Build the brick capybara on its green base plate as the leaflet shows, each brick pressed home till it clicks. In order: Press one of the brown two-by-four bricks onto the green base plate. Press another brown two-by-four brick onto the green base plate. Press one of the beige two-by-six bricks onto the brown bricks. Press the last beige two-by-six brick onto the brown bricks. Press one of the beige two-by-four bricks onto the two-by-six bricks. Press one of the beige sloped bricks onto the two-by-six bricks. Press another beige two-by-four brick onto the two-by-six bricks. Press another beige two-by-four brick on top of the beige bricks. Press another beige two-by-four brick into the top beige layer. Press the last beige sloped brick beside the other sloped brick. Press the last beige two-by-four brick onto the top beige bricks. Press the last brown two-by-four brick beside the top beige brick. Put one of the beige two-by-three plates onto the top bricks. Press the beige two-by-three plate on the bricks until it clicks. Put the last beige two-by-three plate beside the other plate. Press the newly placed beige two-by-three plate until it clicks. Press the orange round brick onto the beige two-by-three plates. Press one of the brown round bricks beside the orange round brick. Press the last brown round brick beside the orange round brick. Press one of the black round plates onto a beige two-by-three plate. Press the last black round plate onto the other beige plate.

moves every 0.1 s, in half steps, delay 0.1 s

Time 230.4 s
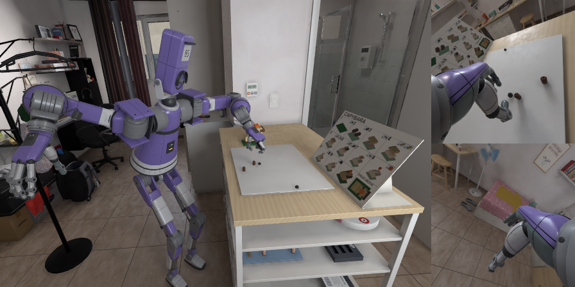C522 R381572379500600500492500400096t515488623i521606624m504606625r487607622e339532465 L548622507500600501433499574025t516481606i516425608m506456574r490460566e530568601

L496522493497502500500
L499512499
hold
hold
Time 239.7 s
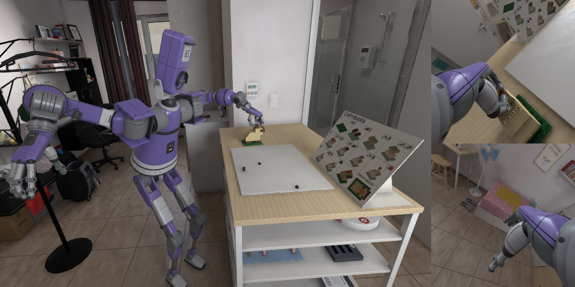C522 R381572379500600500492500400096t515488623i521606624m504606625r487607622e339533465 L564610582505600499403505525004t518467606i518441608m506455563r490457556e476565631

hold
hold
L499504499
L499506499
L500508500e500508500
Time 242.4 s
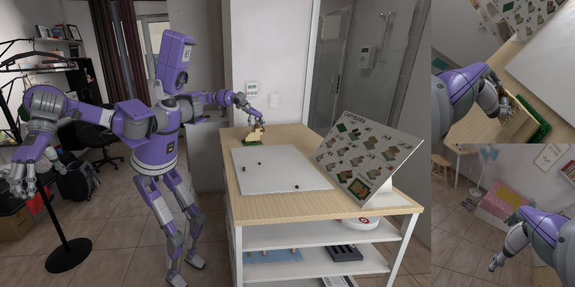C522 R381572379500600500492500400096t515488623i521606624m504606625r487607622e339533465 L564610582505600499403505525014t517473606i517433608m506456568r490459561e477565631

L500498500r500500503
L500488500m500500502
L500470500500500503500
L498454491501500504500m500500501
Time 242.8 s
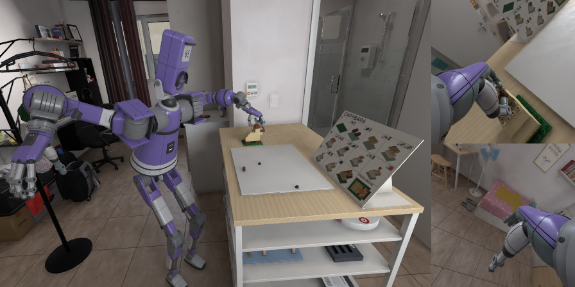C522 R381572379500600500492500400096t515488623i521606624m504606625r487607622e339533465 L564609582505600499403505525013t517473606i517433607m506457573r490460566e476565631

L491438470501500507500
L484444441501498507500e547492492
L478474409501494504500e563496488
L483504385501492501500e586492478
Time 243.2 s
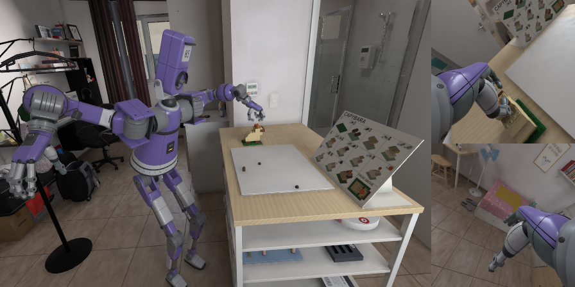C522 R381572380500600499492499400096t515488623i521606624m504606625r487607622e339533465 L562598575501600500403501525013t517473606i517433607m506457574r490460566e482563630

L503522377500494500500e610492463
L516528376500494500500e627502448
L511530373500494500500
L497532372500494500500
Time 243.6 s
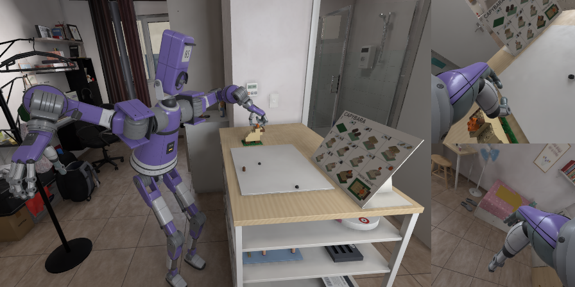C522 R381572380500600499492499400096t515488623i521606624m504606625r487607622e339533466 L561601550500600500402500519013t517473606i517433607m506457574r490460566e505562623

L482532378
L469534378499496499500
L457536382499494499500
L446534389500494500500e578522379
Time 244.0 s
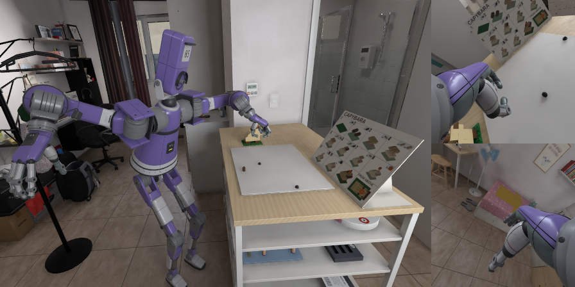C522 R381572380500600499492499400096t515488623i521606624m504606625r487607622e339533465 L558608523500600500401500516013t517473606i517433607m506457574r490460566e529565602

L435534397500496500500e563520371
L426536405500496500500e549526370
L425536422500496500500e533528382
L433536439500496500500e521514399
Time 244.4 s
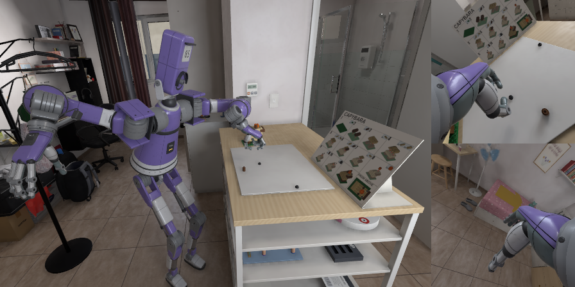C522 R381572379500600499492499400096t515488623i521606624m504606625r487607622e339533465 L544616500500600500401500512013t517473606i517433607m506457574r490460566e543571575

L445538458499496501500e510500420
L460538472e505488441
L479532486500498500500e503492468
L493522495e501498486
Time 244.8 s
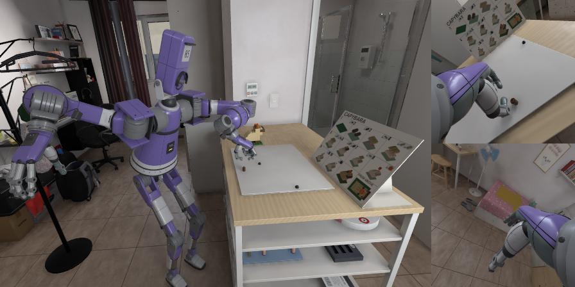C522 R381572379500600500492500400096t515488623i521606624m504606625r487607622e339533465 L532624490500600500400500509013t517473606i517433607m506457574r490460566e546571557

L499512501
L500504500
hold
hold
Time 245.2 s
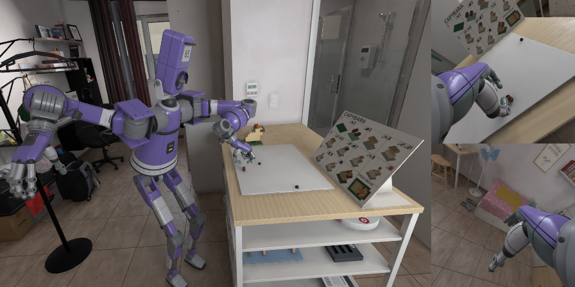C522 R381572380500600500492500400096t515488623i521606624m504606625r487607622e339533465 L531627490501600500400501508013t517473606i517433607m506457574r490460566e546571555

hold
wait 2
L500514503t500501500i500499500
L500528503
L500532503
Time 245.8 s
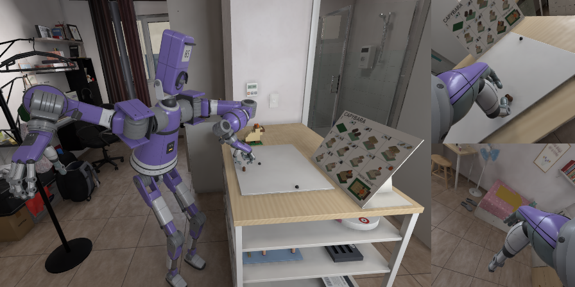C522 R381572379500600500492500400096t515488623i521606624m504606625r487607622e339533465 L531629490500600500400500508014t517474606i517433607m506457574r490460566e546572555

L499530501
L499524501
L499516501
hold
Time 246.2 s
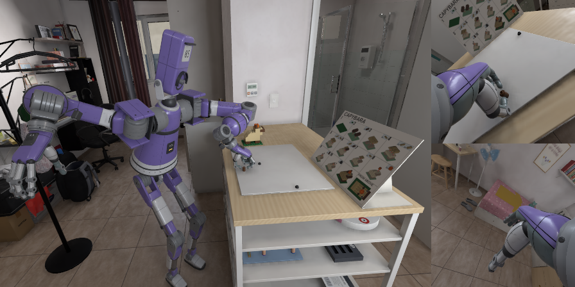C522 R381572379500600500492500400096t515488623i521606624m504606625r487607622e339533465 L531635490500600500400500508014t517474606i517432607m506457574r490460566e546576555

L500502500
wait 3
Lt500495500i500505500
hold
hold
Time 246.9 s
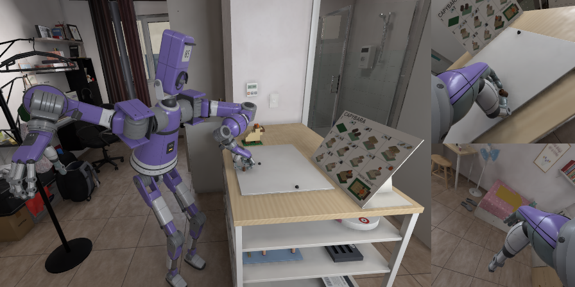C522 R381572379500600500492500400096t515488623i521606624m504606625r487607622e339533465 L531635490500600500400500508013t517473606i517433607m506457574r490460566e546576555

Li501505500
Lt501499500i501505500
Lt501498500i501505500
Lt500497500
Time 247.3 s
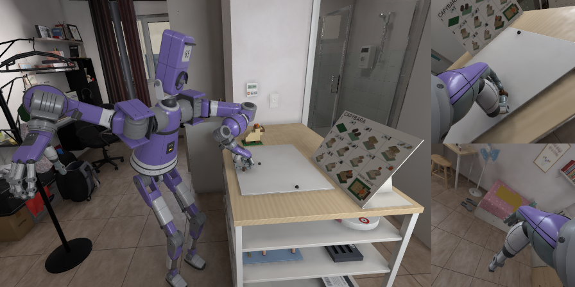C522 R381572379500600500492500400096t515488623i521606624m504606625r487607622e339533465 L531635490500600500400500508006t517469606i518440608m506457574r490460566e546576555

Lt500498499i500502499
Lt501495497i501505497m500500497r500500497
Lt501492496i501508495
Lm500500497r500500497
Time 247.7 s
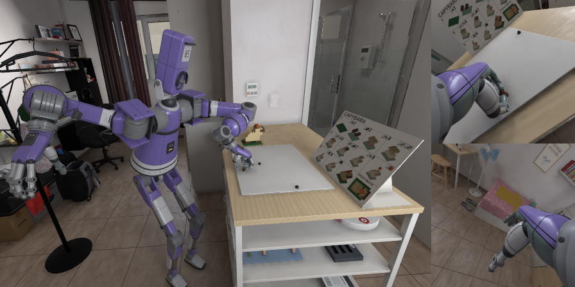C522 R381572379500600500492500400096t515488623i521606624m504606625r487607622e339533465 L531635490500600500400500508004t518468606i519441608m506457573r490460565e546576555

Lt500491496i501510495m500500497r500500497
L500490500i502510495m500500497
L500472500m500500497r500500497
L508448506m500500497r500499497e502466509
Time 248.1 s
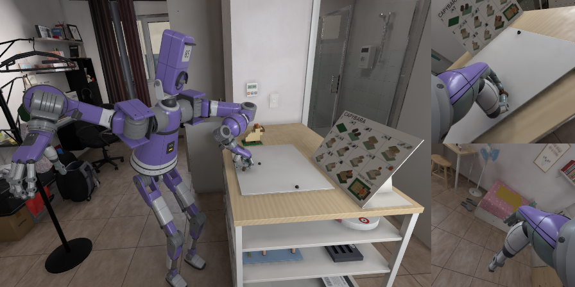C522 R381572379500600500492500400096t515488623i521606624m504606625r487607622e339533465 L531635490500600500400500508003t518467606i518441608m507457569r490460561e546576555

L519430518500496500500e503450527
L539432540500490500500t501492496m500500497r500499497e498438554
L563446565501484501500e489448589
L573460585501480501500e477472608
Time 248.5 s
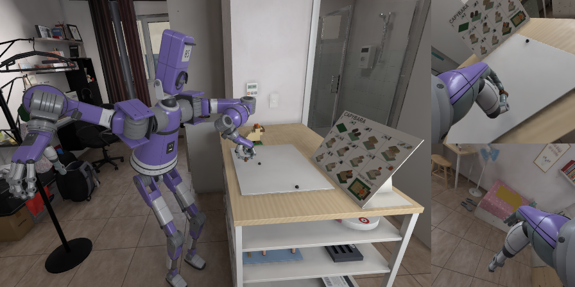C522 R381572379500600500492500400096t515488623i521606624m504606625r487607622e339533465 L535621495501600500400501505003t518467606i518441608m507457566r490459558e546566562

L574466595500480500500m500499498r500499499e466486616
L567468602500482500500e454492616
L558470604500482500500e446498610
L549470612501482499500e436504608
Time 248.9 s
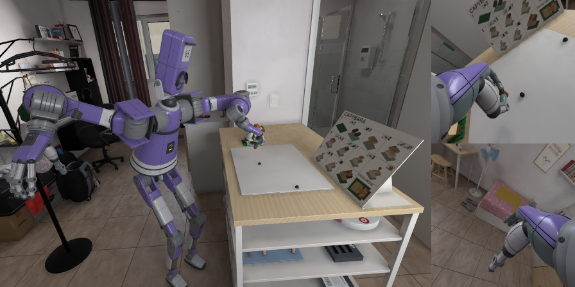C522 R381572380500600500492500400096t515488623i521606624m504606625r487607622e339533465 L551614514500600500400500491003t518467606i518441608m507456563r490458556e539562586

L542470616501484499500
L534472619501484499500
L522472618500482500500
L514472621500482500500
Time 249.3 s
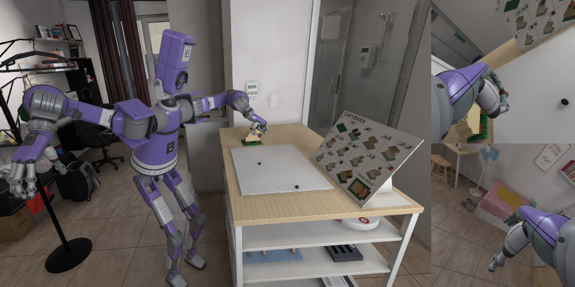C522 R381572380500600500492500400096t515488623i521606624m504606625r487607622e339533465 L560607539500600500402500479003t518467606i518441608m507456563r490458556e524563608

L505474623501482499500
L492476621501482499500e404522556
L483478620500480500500e402528547
L486482611500480500500
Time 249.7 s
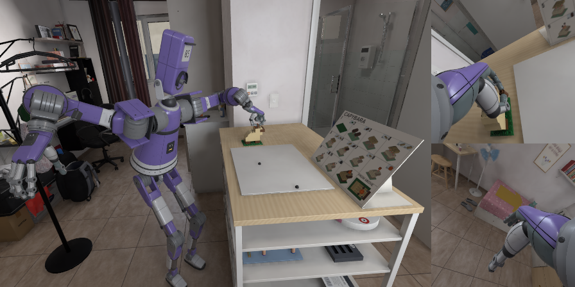C522 R381572379500600500492500400096t515488623i521606624m504606625r487607622e339533465 L562601566500600500406500466003t518467606i518441608m507456563r490458556e503567623

L499488599503482500500
L509498584503484500500
L514510566503488497500
L511520544503492494500
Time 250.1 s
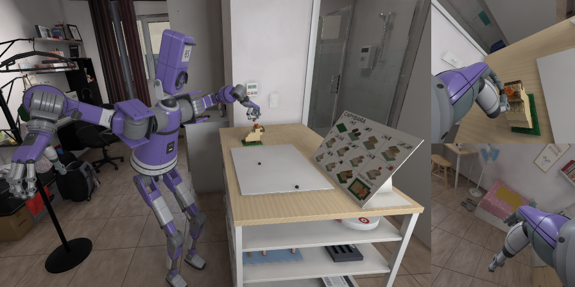C522 R381572380500600500492500400096t515488623i521606624m504606625r487607622e339533465 L561599587500600500412500453003t518467606i518441608m507456563r490458556e488570629

L505524520503496494500e480508505
L501518504e493510501
L500508500503500497500
hold
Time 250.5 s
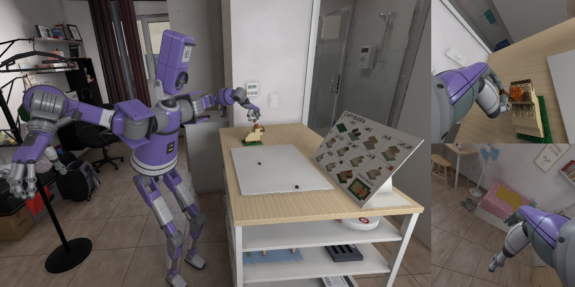C522 R381572380500600500492500400096t515488623i521606624m504606625r487607622e339533465 L562603593503600502413504450003t518467606i518441608m507456563r490458556e484571630

hold
L500500500
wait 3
L501504504
L501508507
